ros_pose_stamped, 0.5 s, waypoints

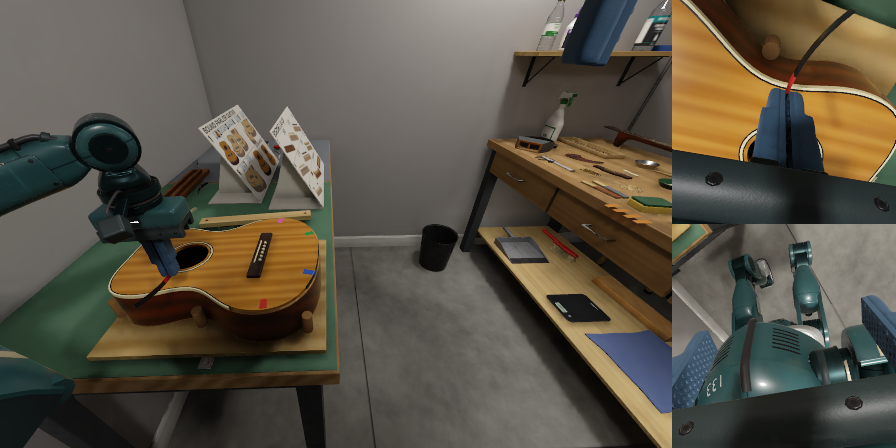R 272 -94 467, 0 0 -100, 0 -100 0, 110. L 332 393 158, 0 0 -100, -42 91 0, 1. Base. Camera 114 27 460, 79 26 -56, 31 -95 0
right_pose: {position: {x: 0.2720, y: -0.0936, z: 0.4667}, orientation: {x: -1.000, y: 0.000, z: 0.000, w: 0.000}}
right_gripper: {position: 0.1100}
left_pose: {position: {x: 0.3317, y: 0.3933, z: 0.1581}, orientation: {x: 0.218, y: -0.976, z: 0.002, w: 0.001}}
left_gripper: {position: 0.0012}
base: {forward: 0.0000, left: 0.0000, turn_left: 0.000}

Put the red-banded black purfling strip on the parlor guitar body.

right_pose: {position: {x: 0.2722, y: -0.0937, z: 0.4666}, orientation: {x: -1.000, y: 0.000, z: 0.000, w: 0.001}}
left_pose: {position: {x: 0.3366, y: 0.2781, z: 0.1539}, orientation: {x: -0.227, y: -0.974, z: 0.003, w: 0.002}}
left_gripper: {position: 0.0000}
base: {forward: 0.0000, left: 0.0001, turn_left: 0.000}
